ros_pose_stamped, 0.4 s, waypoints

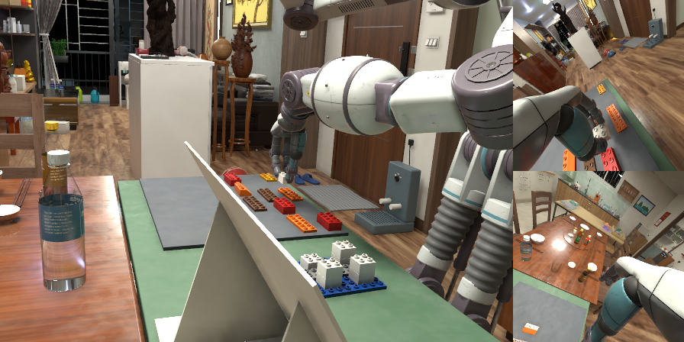R 639 -187 513, 0 0 -100, 100 0 0, 119, tips 21 -14 152, 30 130 154, 6 130 155. L 475 -77 89, 1 -2 -100, -14 99 -2, 26, tips 21 -34 153, 34 -80 154, 9 -81 154. Camera 779 1088 398, -19 -95 -25, -98 18 5
right_pose: {position: {x: 0.6394, y: -0.1874, z: 0.5134}, orientation: {x: 0.707, y: 0.707, z: -0.001, w: 0.000}}
right_gripper: {position: 0.1190}
right_thumb: {thumb_x: 0.0213, thumb_y: -0.0136, thumb_z: 0.1519}
right_index: {index_x: 0.0300, index_y: 0.1296, index_z: 0.1536}
right_middle: {middle_x: 0.0057, middle_y: 0.1303, middle_z: 0.1545}
left_pose: {position: {x: 0.4748, y: -0.0768, z: 0.0895}, orientation: {x: -0.071, y: 0.997, z: -0.012, w: 0.005}}
left_gripper: {position: 0.0256}
left_thumb: {thumb_x: 0.0212, thumb_y: -0.0344, thumb_z: 0.1526}
left_index: {index_x: 0.0338, index_y: -0.0801, index_z: 0.1543}
left_middle: {middle_x: 0.0087, middle_y: -0.0807, middle_z: 0.1536}

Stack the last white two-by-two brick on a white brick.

right_pose: {position: {x: 0.6395, y: -0.1874, z: 0.5134}, orientation: {x: 0.707, y: 0.707, z: -0.002, w: 0.001}}
left_pose: {position: {x: 0.4916, y: 0.0778, z: 0.0950}, orientation: {x: -0.080, y: 0.997, z: -0.007, w: 0.002}}
left_gripper: {position: 0.0106}
left_thumb: {thumb_x: 0.0244, thumb_y: -0.0618, thumb_z: 0.1436}
left_index: {index_x: 0.0318, index_y: -0.0654, index_z: 0.1499}
left_middle: {middle_x: 0.0081, middle_y: -0.0679, middle_z: 0.1487}
